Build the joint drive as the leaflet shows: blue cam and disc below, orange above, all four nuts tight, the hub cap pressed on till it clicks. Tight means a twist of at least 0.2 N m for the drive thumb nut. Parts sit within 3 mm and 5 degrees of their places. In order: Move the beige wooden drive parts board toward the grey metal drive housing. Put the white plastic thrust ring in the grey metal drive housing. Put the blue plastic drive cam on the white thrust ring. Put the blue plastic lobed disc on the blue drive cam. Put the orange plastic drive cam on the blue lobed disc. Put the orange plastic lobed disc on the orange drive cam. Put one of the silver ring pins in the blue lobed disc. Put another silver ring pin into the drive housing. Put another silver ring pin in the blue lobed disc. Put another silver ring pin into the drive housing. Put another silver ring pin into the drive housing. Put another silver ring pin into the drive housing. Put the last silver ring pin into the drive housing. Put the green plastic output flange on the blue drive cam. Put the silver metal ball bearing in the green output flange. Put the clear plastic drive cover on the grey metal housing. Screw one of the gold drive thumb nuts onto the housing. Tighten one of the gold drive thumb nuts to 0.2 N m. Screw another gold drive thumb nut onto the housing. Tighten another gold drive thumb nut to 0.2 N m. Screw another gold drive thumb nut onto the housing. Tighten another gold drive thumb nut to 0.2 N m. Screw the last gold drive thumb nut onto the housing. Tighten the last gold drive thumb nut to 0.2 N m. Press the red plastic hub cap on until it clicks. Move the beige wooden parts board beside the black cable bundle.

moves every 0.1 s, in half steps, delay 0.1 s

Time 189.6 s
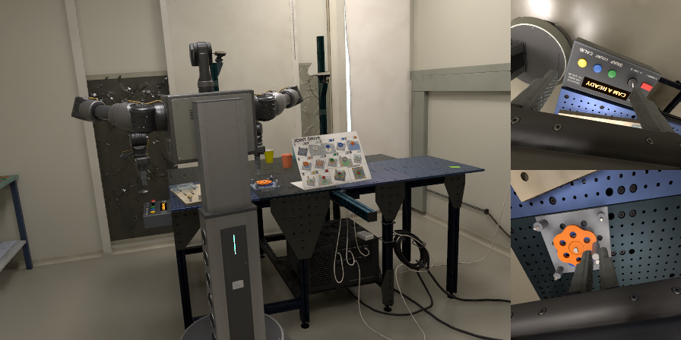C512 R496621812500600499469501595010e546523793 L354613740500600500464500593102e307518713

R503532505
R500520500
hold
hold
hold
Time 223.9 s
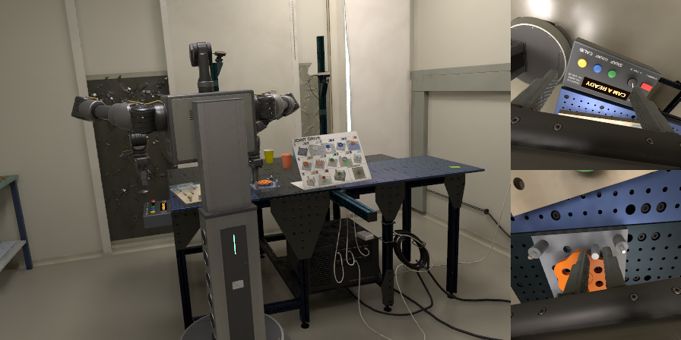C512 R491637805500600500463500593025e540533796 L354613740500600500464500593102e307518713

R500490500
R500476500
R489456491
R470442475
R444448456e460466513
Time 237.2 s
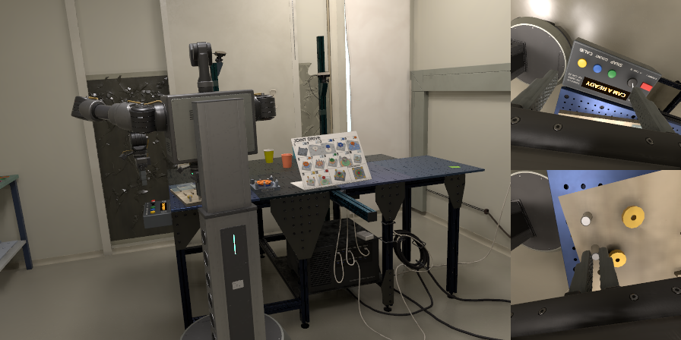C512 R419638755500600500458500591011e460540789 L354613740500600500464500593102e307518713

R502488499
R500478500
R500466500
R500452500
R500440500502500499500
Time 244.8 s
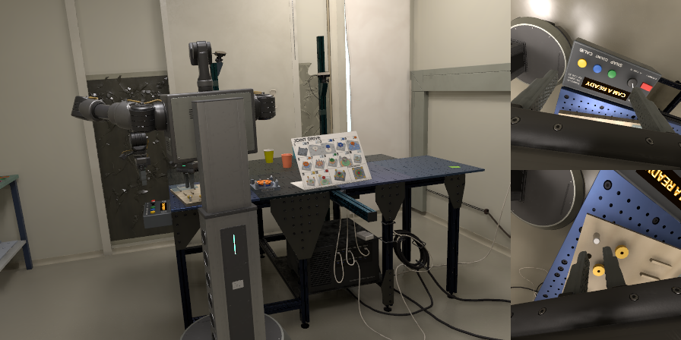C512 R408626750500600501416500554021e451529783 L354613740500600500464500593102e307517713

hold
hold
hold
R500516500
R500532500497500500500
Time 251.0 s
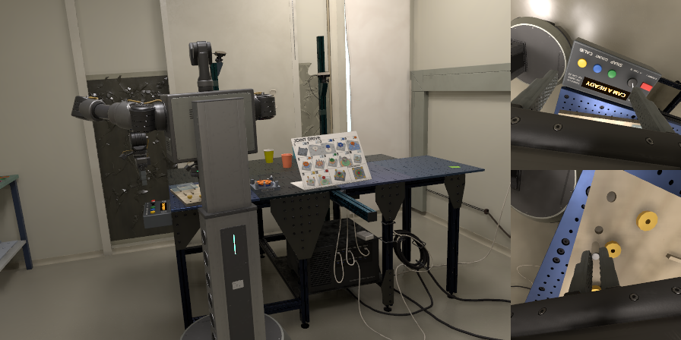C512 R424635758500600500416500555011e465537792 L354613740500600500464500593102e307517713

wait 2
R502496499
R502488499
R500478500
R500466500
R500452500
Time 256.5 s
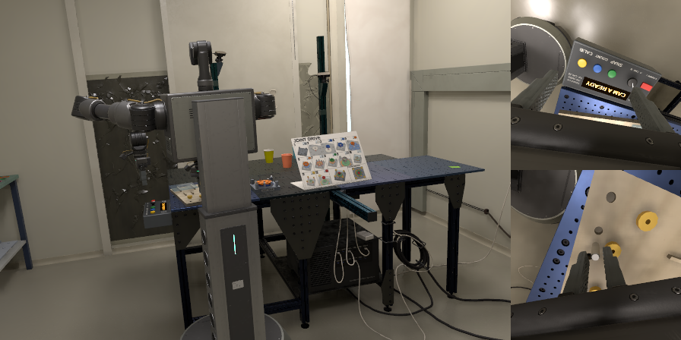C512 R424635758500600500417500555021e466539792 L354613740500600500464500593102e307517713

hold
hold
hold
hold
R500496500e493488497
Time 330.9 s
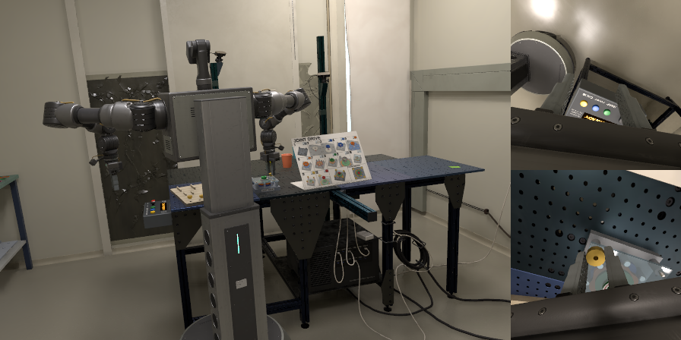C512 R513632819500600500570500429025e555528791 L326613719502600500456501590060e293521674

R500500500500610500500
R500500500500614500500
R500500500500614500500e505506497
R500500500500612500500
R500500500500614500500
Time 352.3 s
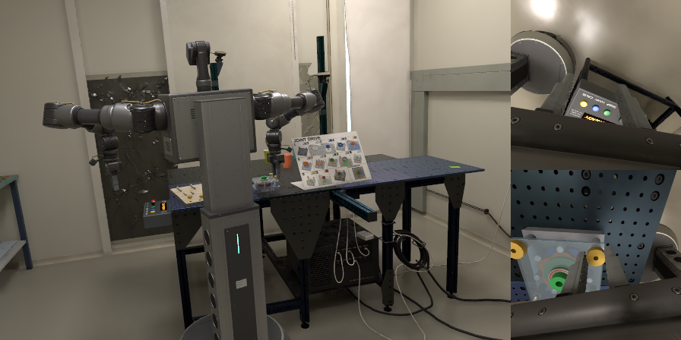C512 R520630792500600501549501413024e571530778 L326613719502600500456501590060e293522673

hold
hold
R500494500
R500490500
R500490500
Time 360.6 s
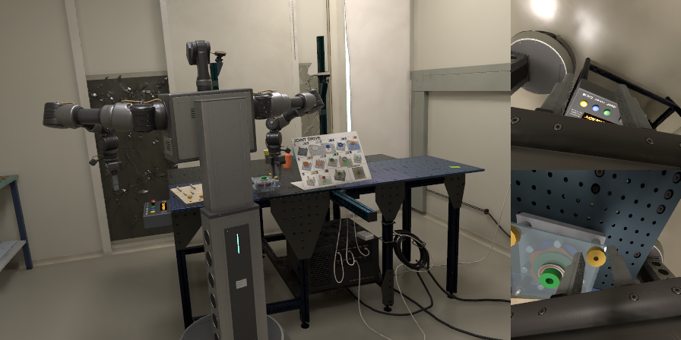C512 R520631792500600499573500432033e570531779 L326613719502600500456501590060e293522674

hold
R500500500500496500500
hold
hold
R500500500500502500480
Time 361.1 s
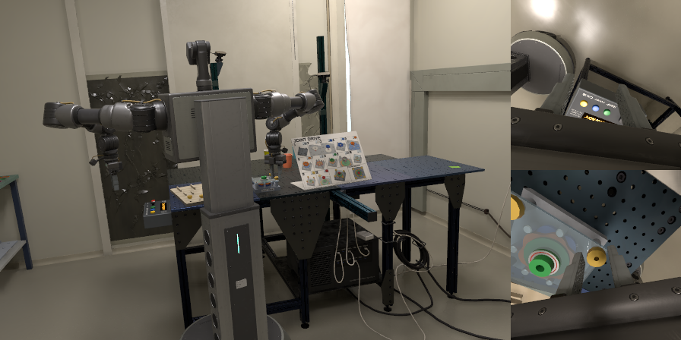C512 R519631792500600500586500448033e570531779 L326613719502600500456501590060e293522674

hold
R502500499500500500500
hold
hold
hold
R500500500500526500500
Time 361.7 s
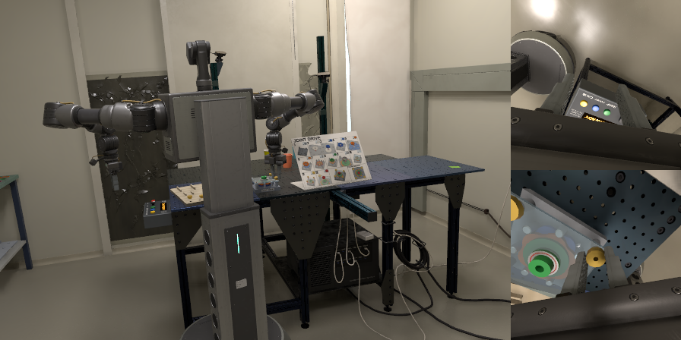C512 R520632792500600499585500448025e570531779 L326613719502600500456501590060e293522674

R500500500500570500500
R500500500500602500500
R500500500500612500500e500498500
R500500500499616498500
R498500501499616498500
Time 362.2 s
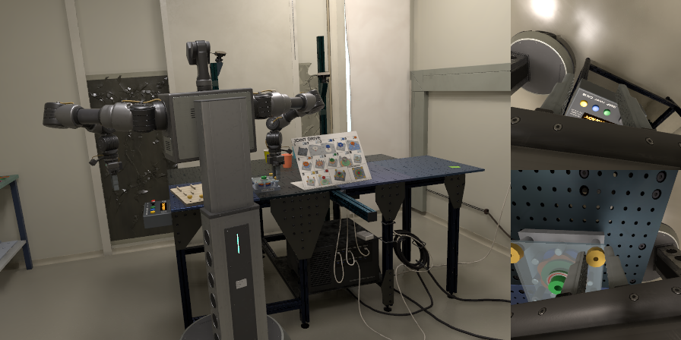C512 R520632792499600500538500408025e570531778 L326613719502600500456501590060e293521674

R498500501499616498500
R500500500500616500500
R500500500500616500500e500498500
R500500500500614500500
R500500500499616498500
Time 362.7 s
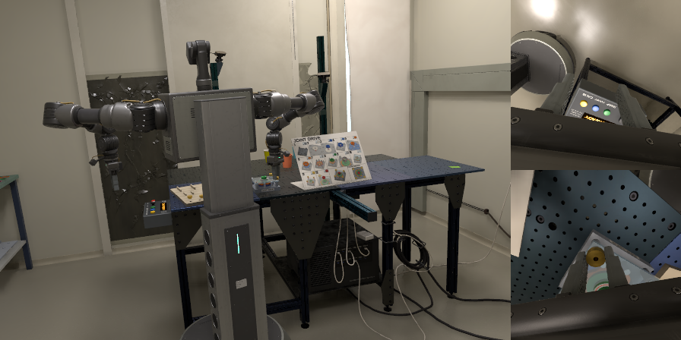C512 R520632792499600499439499421025e570531778 L326614719502600500456501590060e293521674

R500500500499616498500
R500500500499614498500
R500500500502614499500e497498502
R500498500502614499500
R498498501499616498500
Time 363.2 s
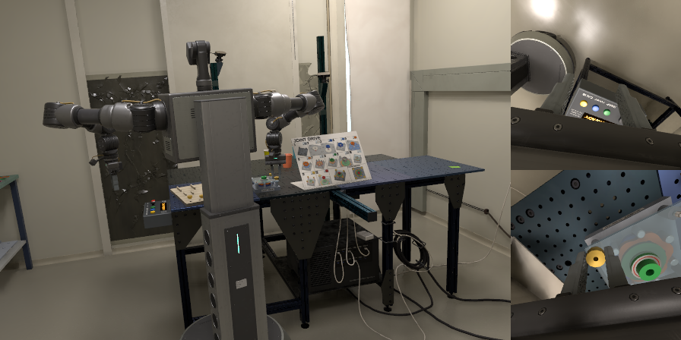C512 R520632792500600500401500513025e571532778 L326613719502600500456501590060e293522674

R499498498499616498500
R498498501499614498500
R498498501500616500500e498498501
R500498500500616500500
R500498500499616498500
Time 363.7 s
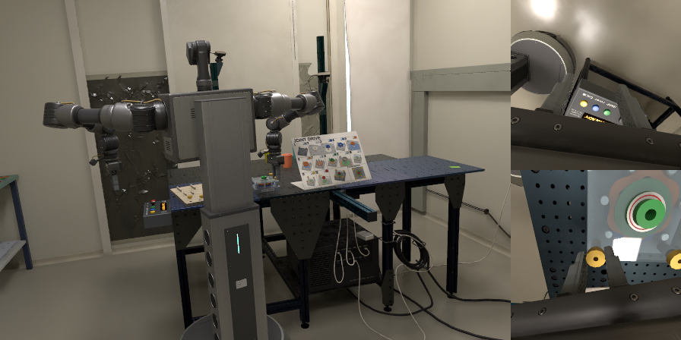C512 R520632792500600500462500593025e571532778 L326613719502600500456501590060e293522674

R500498500499616498500
R498498501499616498500
R498498501500614500500e497496502
R498498501500614500500
R498498501500616500500
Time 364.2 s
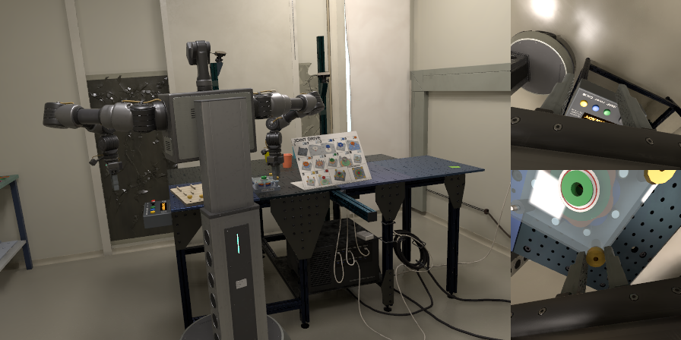C512 R520632792500600499561501579025e571533778 L326613719502600500456501590060e293522674

R500498500500616500500
R500498500500614500500
R500498500499590498500
R498498501499546498500
hold
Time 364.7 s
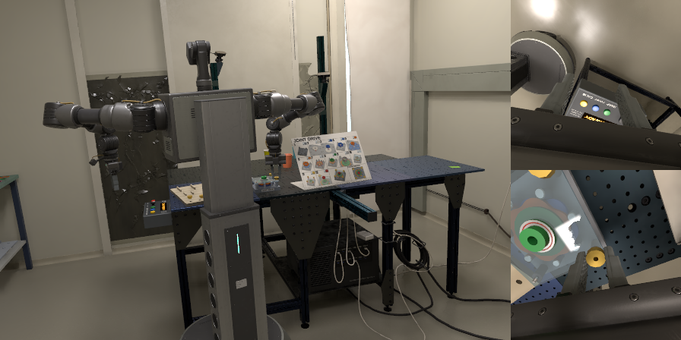C512 R520632792500600499600500492025e571533778 L326613719502600500456501590060e293522674

hold
hold
R498498501500500500515
R498498501502500499509
hold
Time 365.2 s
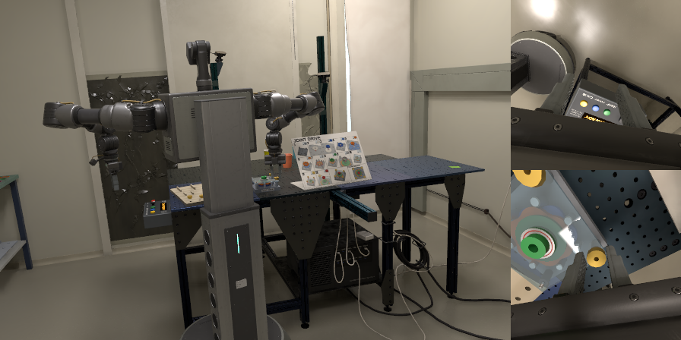C512 R519632792500600499599500486037e571533778 L326613719502600500456501590060e293522674

R500500497500498500500
hold
hold
R500500500500500500504
hold
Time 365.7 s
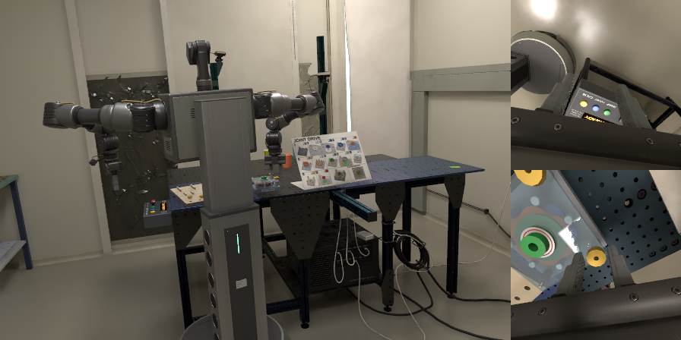C512 R519631792500600499599500487033e571533778 L326613719502600500456501590060e293522674

R500500500500474500500e500492503
R500500500501430502500
R500500500501398502500
R502500499500386500500
R500500500500384500500
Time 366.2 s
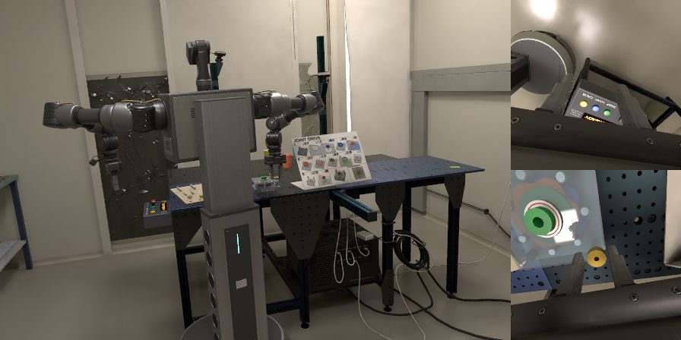C512 R519632792500600500592501538034e571533778 L326613719502600500456501590060e293521674

R500500500500384500500e498494504
R500500500500384500500
R500498500500386500500
R500500500500386500500
R502500499501384502500
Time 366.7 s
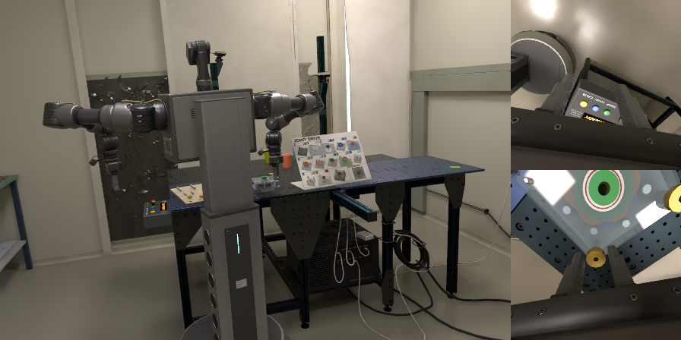C512 R519631792500600499513501599034e570532778 L326614719502600500456501590060e293522674

R500500500501386502500e498494501
R500498500500386500500
R498498501500384500500
R500500500500384500500
R502500499501386502500
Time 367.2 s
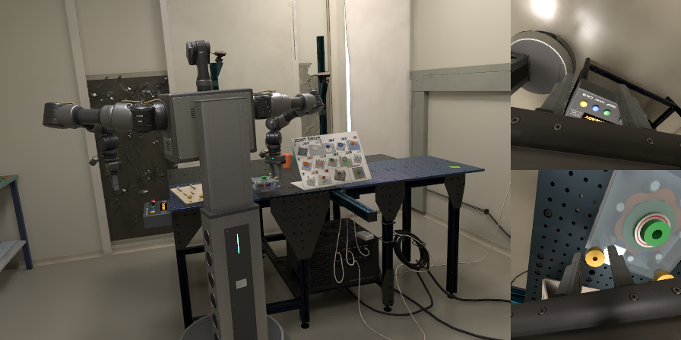C512 R519631792500600499420500560034e570532779 L326614719502600500456501590060e293522674

R500500500501386502500
R500500500500384500500e498494504
R500500500500384500500
R498500501500384500500
R502500499500386500500
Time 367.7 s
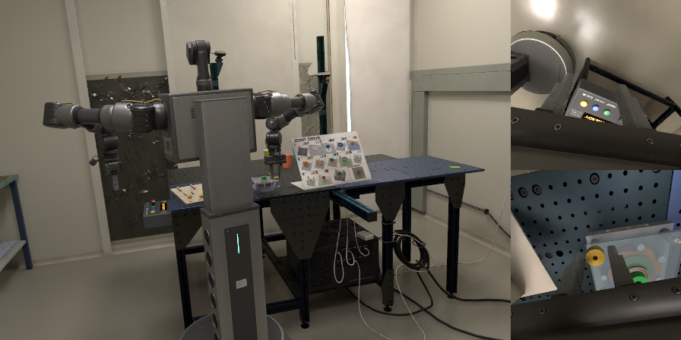C512 R519631792500600500408500461034e570531779 L326613719502600500456501590060e293521674

R502500499500384503500e502494499
R500500500500384503500
R500498500500384500500
R499498498500386500500
R500500500500386500500
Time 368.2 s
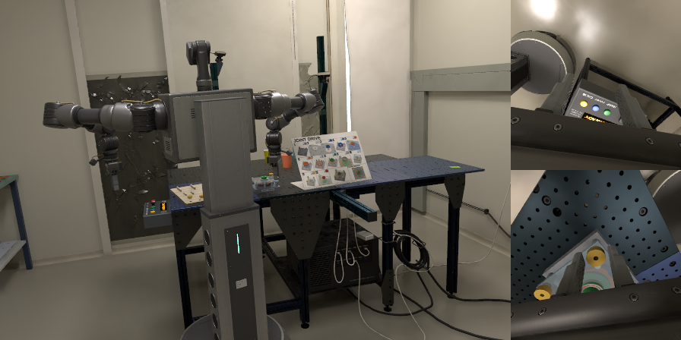C512 R519631792500600499487499401034e570531779 L326613719502600500456501590060e293522674

R500500500501384502500
R500500500501386502500e498494501
R500500500500384500500
R500500500500410500500
R500500500500456500500
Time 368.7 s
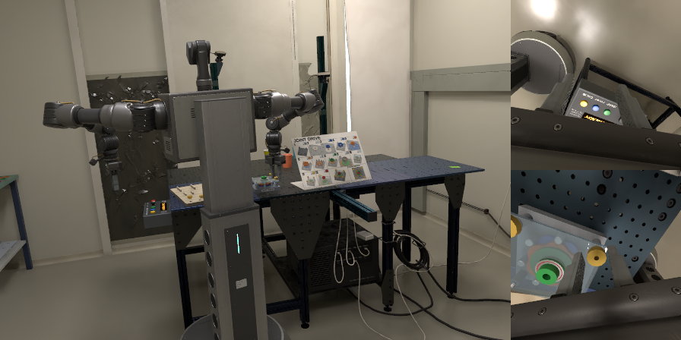C512 R519631792500600500579500438034e570531779 L326613719502600500456501590060e293521674

R500500500500488500500
hold
hold
R500498500500500500480
hold
hold
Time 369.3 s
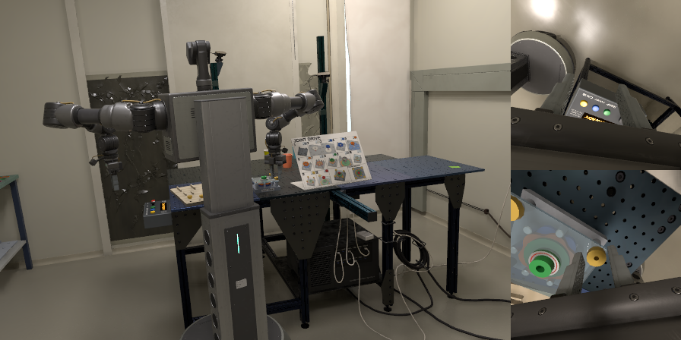C512 R519631792500600500585500447034e570531779 L326613719502600500456501590060e293521674

hold
hold
hold
R500500500500526500500
R500500500500570500500
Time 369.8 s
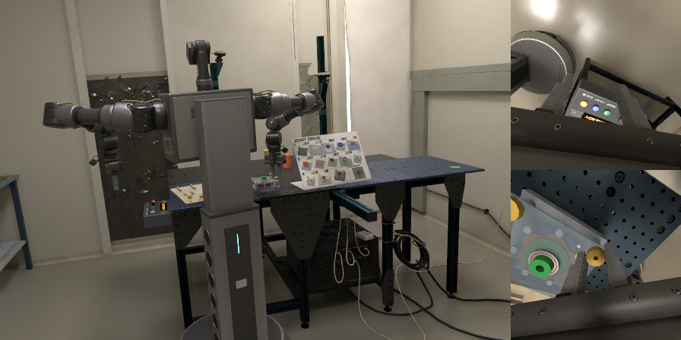C512 R520631792500600500584500446025e570531779 L326613719502600500456501590060e293521674

R500500500500602500500
R500500500500612500500e498498501
R500500500500614500500
R500500500499614498500
R500500500499614498500
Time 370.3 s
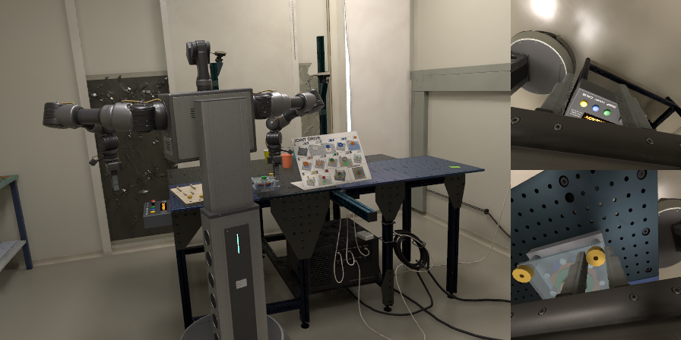C512 R520631792500600500507500400025e570531779 L326613719502600500456501590060e293522674

R500500500500614500500
R500500500500616500500e500498500
R500500500500616500500
R500500500499616498500
R500500500499616498500
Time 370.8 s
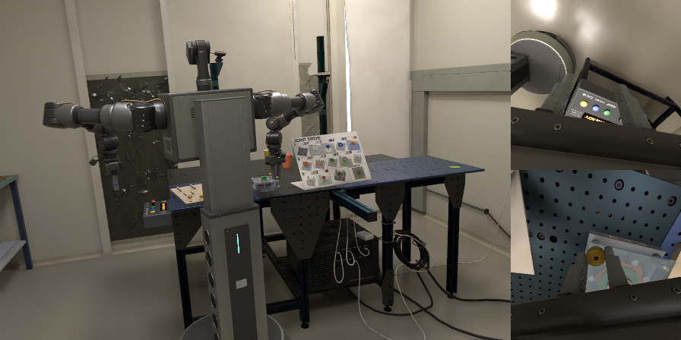C512 R520631792500600500417499444025e570531778 L326613719502600500456501590060e293521674

R500500500500614500500
R500500500500614500500e500498500
R499500498499614498500
R499500498499616498500
R497500500499616498500
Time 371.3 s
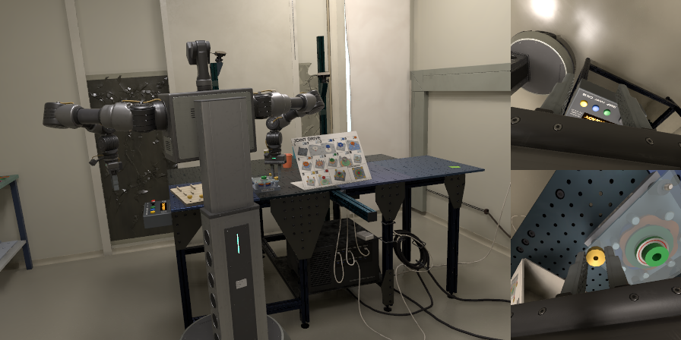C512 R520631792500600499410500544025e571532778 L326613719502600500456501590060e293521674

R498500501500616500500
R500500500500614500500e498496501
R500500500499614498500
R500500500499614498500
R500500500499614498500
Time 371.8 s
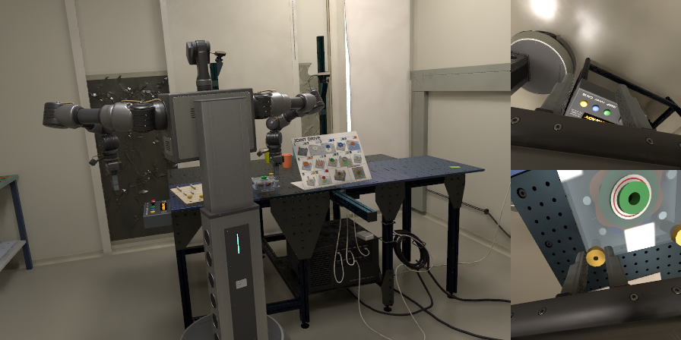C512 R520631792500600500492500600025e571532778 L326613719502600500456501590060e293521674

R500500500500616500500
R500500500500616500500
R500500500500616500500e497496502
R500500500499616498500
R500500500499614498500
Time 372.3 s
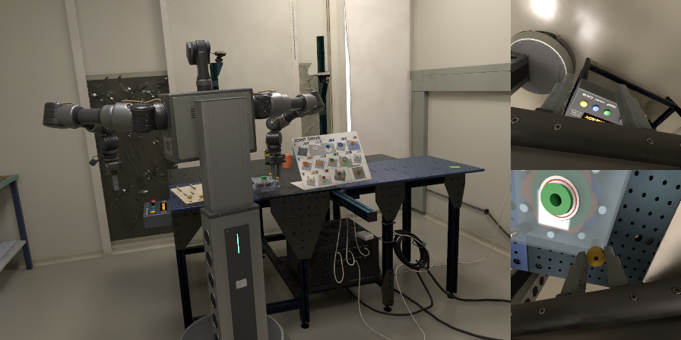C512 R520631792500600500583500556025e571532778 L326614719502600500456501590060e293522674

R499500498500616500500
R499500498500592500500
R499500498500546500500
hold
hold
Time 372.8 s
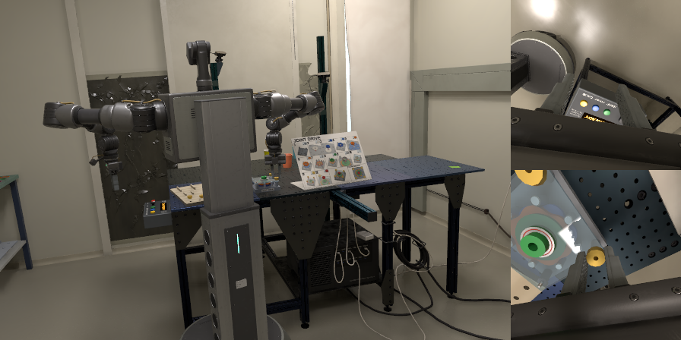C512 R520631792500600500599500487025e571533778 L326613719502600500456501590060e293522674

hold
R499500498500498500515
R499500498500498500509
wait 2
R500500500500474500500
R501500502500430500500
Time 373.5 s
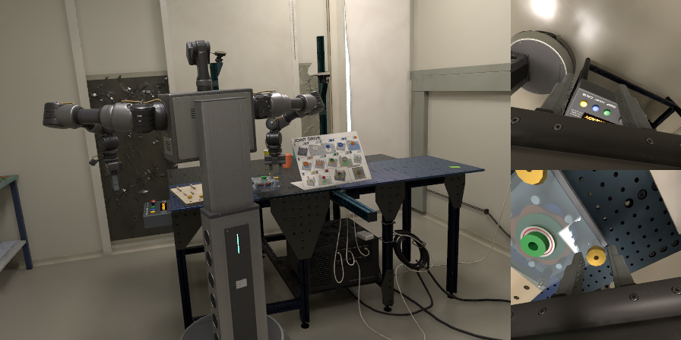C512 R519632791500600500599500488034e571533778 L326614719502600500456501590060e293522674

R501500502500398500500e498492504
R500500500500386500500
R500500500500386500500
R499500498500384500500
R500500500501386502500
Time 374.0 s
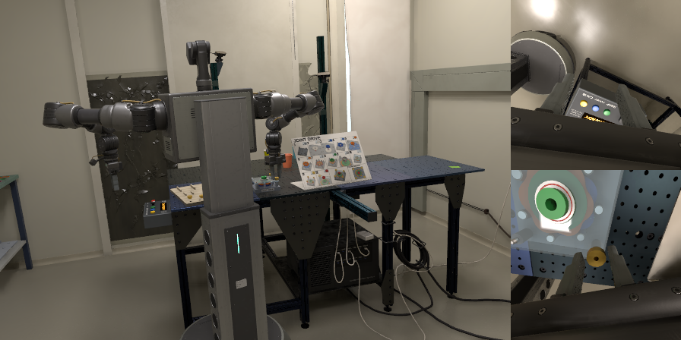C512 R519632792500600500575500566034e570532778 L326613719502600500456501590060e293522674

R500498500500384503500
R500500500500386500500e498494504
R500500500500384500500
R498498501500384500500
R500498500500386500500
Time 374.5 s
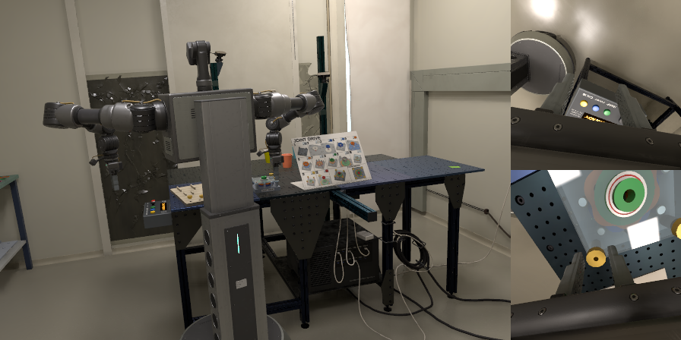C512 R519632792500600499480501598034e570532779 L326613719502600500456501590060e293522674

R502500499501384502500
R502502499501386502500e502496499
R502500499500386500500
R498498501500384500500
R498500501501384502500
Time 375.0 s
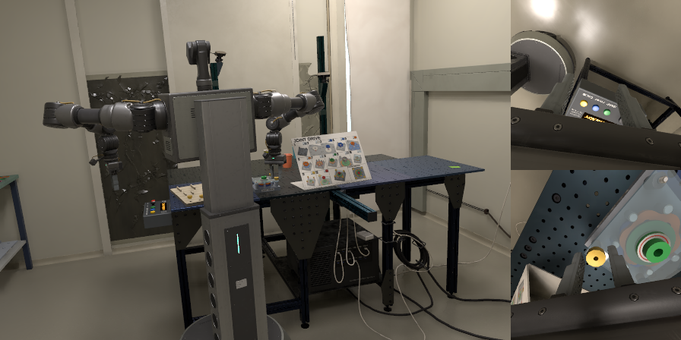C512 R520632792500600500405500533034e570532779 L326613719502600500456501590060e293521674

R500500500501386502500e498494501
R502500499500386500500
R500498500500386500500
R500500500500386500500
R500500500498384501500
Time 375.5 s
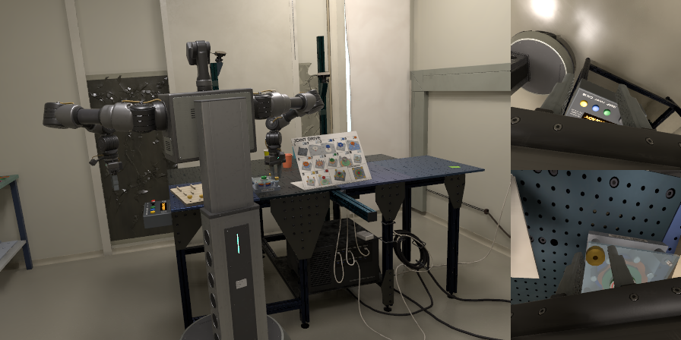C512 R519631792500600500425500434034e570531779 L326613719502600500456501590060e293522674

R500500500500384503500
R500500500501384502500e498494501
R502500499501386502500
R500498500500386500500
R500500500500386500500
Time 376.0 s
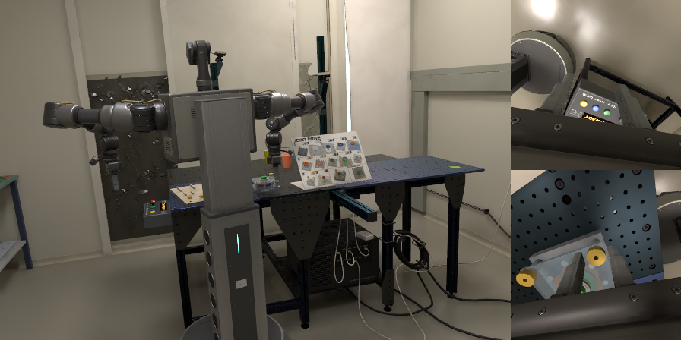C512 R519631792500600500520500402034e570531779 L326613719502600500456501590060e293522674

R500500500500384500500
R502500499500410500500
R500500500500456500500
R500500500
hold
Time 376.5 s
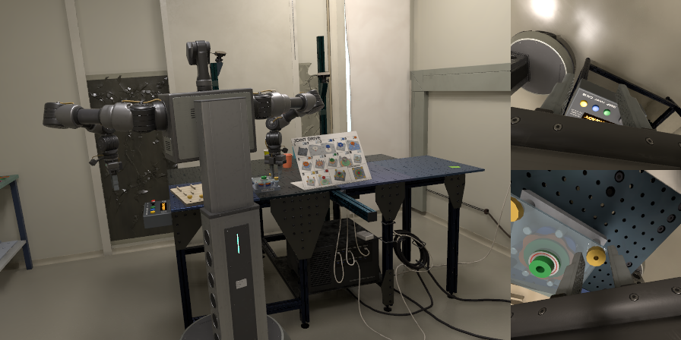C512 R520631792500600500585500448034e570531779 L326613719502600500456501590060e293522674

hold
R500500500500500500480
hold
hold
hold
hold
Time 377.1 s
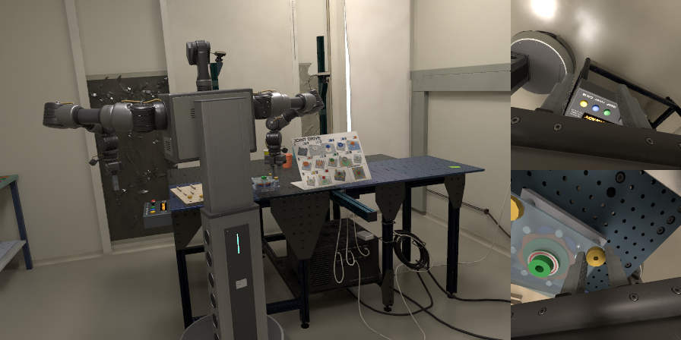C512 R520632792500600500585500448025e570531779 L326613719502600500456501590060e293522674

hold
R500498500500526500500
R500498500500570500500e503494500
R500498500500602500500
R500500500500612500500
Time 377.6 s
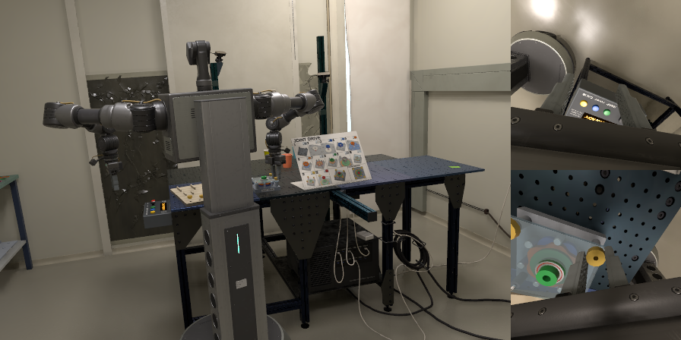C512 R520632792500600499564500423025e570531779 L326613719502600500456501590060e293522674

R498500501500614500500
R498498501500616500500e498498501
R498498501499616498500
R498498501499616498500
R500500500500614500500
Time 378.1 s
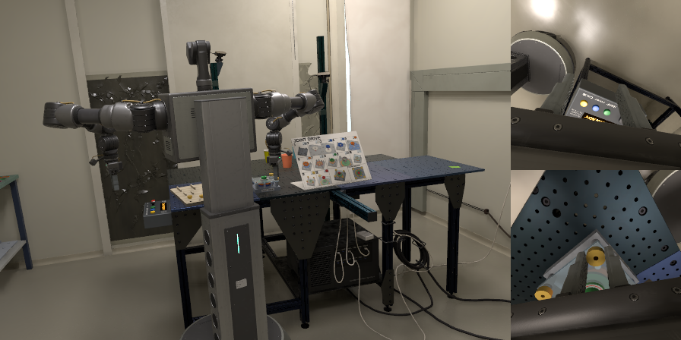C512 R520632792500600499466499406025e570531779 L326613719502600500456501590060e293521674

R500500500500614500500
R500500500500614500500e497496502
R498500501499614498500
R498500501499616498500
R498498501500616497500
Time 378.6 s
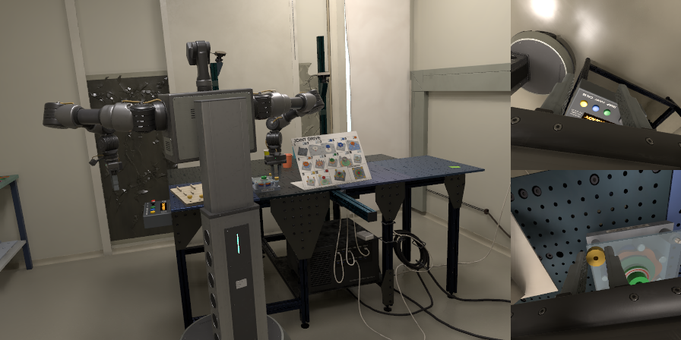C512 R520632792500600499402499482025e570531779 L326613719502600500456501590060e293522674

R500498500502616499500
R500498500500616500500
R500498500500614500500e500496500
R498498501499614498500
R498498501499614498500
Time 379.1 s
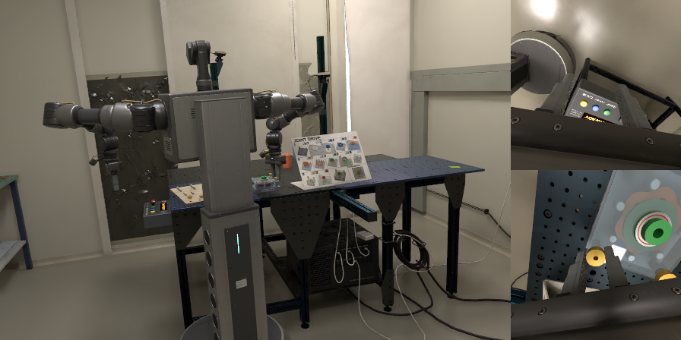C512 R520632792499600500435500576025e571532778 L326613719502600500456501590060e293522674

R498498501499616498500
R498500501500616500500
R500500500500616500500
R500500500500616500500e498496501
R500500500499616498500
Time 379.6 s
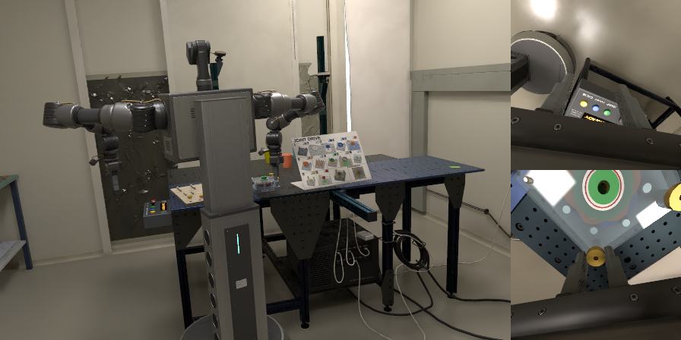C512 R520632792499600500534501594025e571533778 L326613719502600500456501590060e293521674

R500500500499614498500
R498500501499616498500
R498500501500616500500
R500498500500614500500
R499498498500590500500
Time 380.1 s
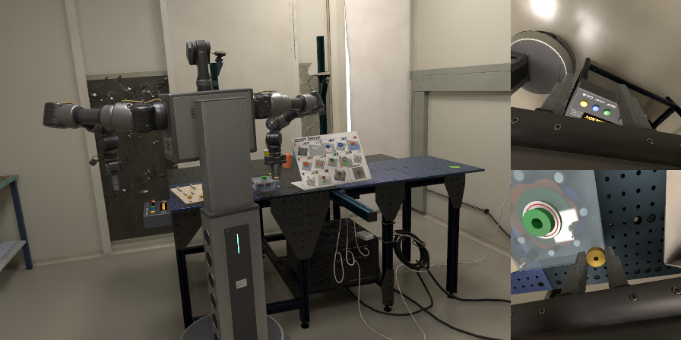C512 R520632792500600499598500518025e571533778 L326613719502600500456501590060e293522674

R499498498500546500500
R499498498500512500500
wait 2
R499498498500500500514
R499498498500500500509
hold
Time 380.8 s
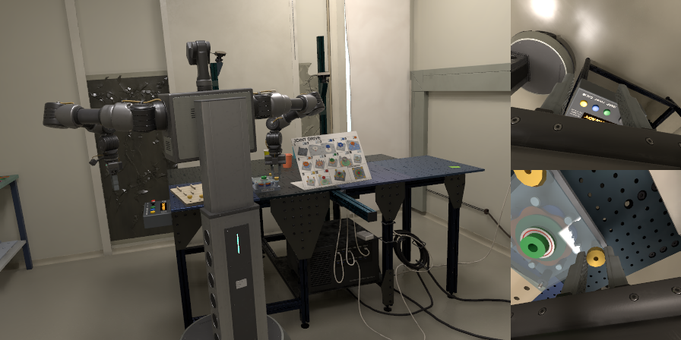C512 R520632792500600499599500487025e571533778 L326613719502600500456501590060e293522674

hold
hold
hold
R500502500500476500500e500494503
R500500500500432500500
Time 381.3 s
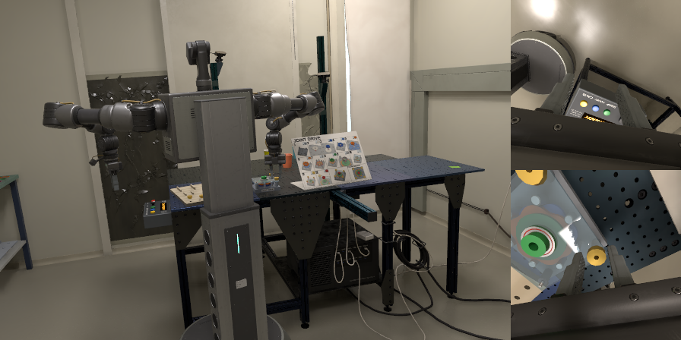C512 R519631792500600499599500487034e571533778 L326613719502600500456501590060e293522674

R500498500500400500500
R502500499500390500500
R500500500501388502500e500496500
R500500500501390502500
R500500500500388500500
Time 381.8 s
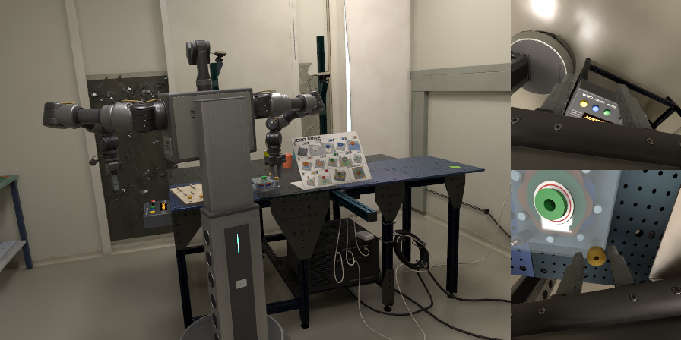C512 R519632792500600499577501564034e571533778 L326614719502600500456501590060e293521674

R500500500500390500500
R500500500500388500500
R502500499500390500500e500494503
R500498500501388502500
R500498500501388502500
